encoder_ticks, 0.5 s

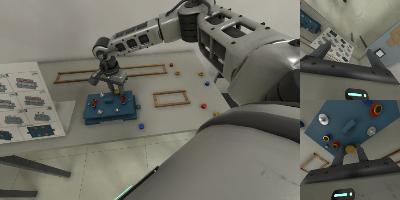R joints 89 29 -109 81 -88 70 -73, 502 -148 899, 0 0 -100, 82 57 0, 37. L joints -21 142 39 63 132 -113 10, 411 368 1353, 0 0 -100, 0 100 0, 110. Torso joints 463. Base. Head -36 52. Camera 101 -44 1329, 50 -36 -79, -59 -81 0
3055,2379,808,2973,1042,2847,1222,37,1803,3659,2487,2767,3552,759,2159,110,463,0,0,2048,1637,2641

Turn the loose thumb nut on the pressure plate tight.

3044,2383,825,2972,1032,2856,759,0,1804,3659,2487,2767,3552,759,2160,110,463,0,0,2048,1638,2640
